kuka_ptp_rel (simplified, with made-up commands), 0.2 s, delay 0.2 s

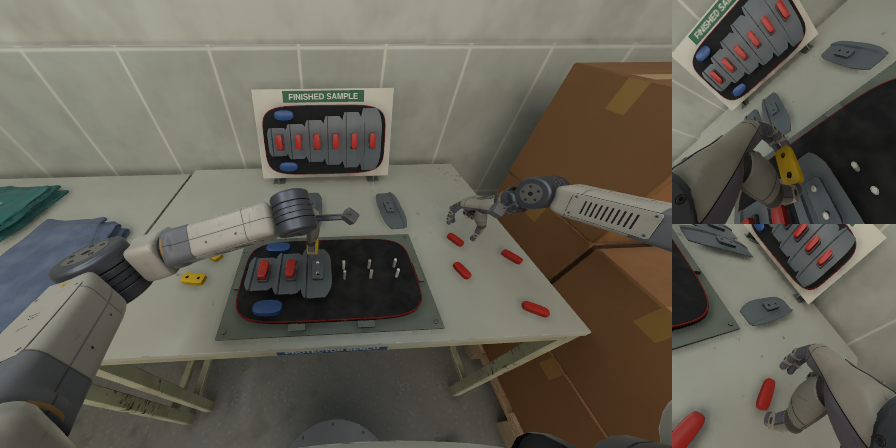R joints 104 71 -121 89 102 -37 -11, 585 -421 57, 0 0 -100, 92 39 0, 66, tips 15 6 125, 24 87 126, 6 87 126, -10 40 66, -21 39 59. L joints 70 26 -75 113 39 -94 75, 531 29 89, 0 0 -100, -100 3 0, 55, tips 15 -12 124, 24 -81 125, 6 -82 125, -10 -42 56, -22 -42 51. Torso joints 623. Base. Head -4 44. Camera 132 -5 539, 72 -5 -69, -7 -100 0

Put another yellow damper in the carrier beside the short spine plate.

R: PTP_REL {A1 0.23, A2 0.02, A3 0.01, A4 0.14, A5 -0.18, A6 -0.22, A7 0.24}
R: GRIP(65.9)
L: PTP_REL {A1 -0.15, A2 -4.43, A3 -1.81, A4 -0.45, A5 -0.84, A6 -2.68, A7 3.92}
L: GRIP(39.9)
SET_torso({t1 -1.4})
